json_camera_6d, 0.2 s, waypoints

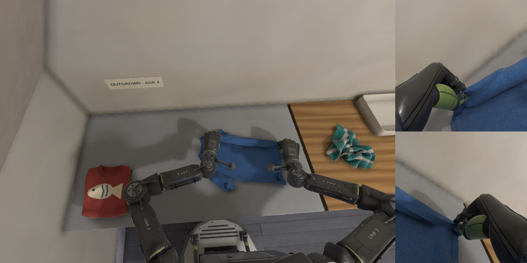R 419 68 958, 8 -8 99, 14 -99 -9, 0, tips 15 41 125, 22 53 126, 2 49 125, -12 47 122, -27 49 109. L 92 26 963, 10 -16 98, -14 97 17, 0, tips 15 -38 125, 21 -53 126, 2 -50 126, -12 -47 122, -27 -49 109. Base. Camera 920, 0 -46 -89
{"right": {"position": [0.419, 0.068, 0.958], "rotation": [-0.987, -0.143, 0.066, 0.137, -0.986, -0.092], "gripper": 0.000, "thumb": [0.015, 0.041, 0.125], "index": [0.022, 0.053, 0.126], "middle": [0.002, 0.049, 0.125], "ring": [-0.012, 0.047, 0.122], "little": [-0.027, 0.049, 0.109]}, "left": {"position": [0.092, 0.026, 0.963], "rotation": [0.985, 0.159, -0.074, -0.145, 0.975, 0.171], "gripper": 0.000, "thumb": [0.015, -0.038, 0.125], "index": [0.021, -0.053, 0.126], "middle": [0.002, -0.050, 0.126], "ring": [-0.012, -0.047, 0.122], "little": [-0.027, -0.049, 0.109]}, "base": [0.000, 0.000, 0.000]}

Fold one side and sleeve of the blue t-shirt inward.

{"right": {"position": [0.419, 0.069, 0.959], "rotation": [-0.987, -0.142, 0.068, 0.135, -0.986, -0.102], "gripper": 0.000, "thumb": [0.020, 0.076, 0.107], "index": [0.019, 0.029, 0.115], "middle": [0.004, 0.041, 0.120], "ring": [-0.012, 0.047, 0.122], "little": [-0.027, 0.049, 0.109]}, "left": {"position": [0.092, 0.028, 0.967], "rotation": [0.985, 0.153, -0.079, -0.137, 0.974, 0.181], "gripper": 0.000, "thumb": [0.020, -0.074, 0.106], "index": [0.019, -0.031, 0.116], "middle": [0.005, -0.039, 0.120], "ring": [-0.012, -0.047, 0.122], "little": [-0.027, -0.049, 0.109]}, "base": [0.000, 0.000, 0.000]}
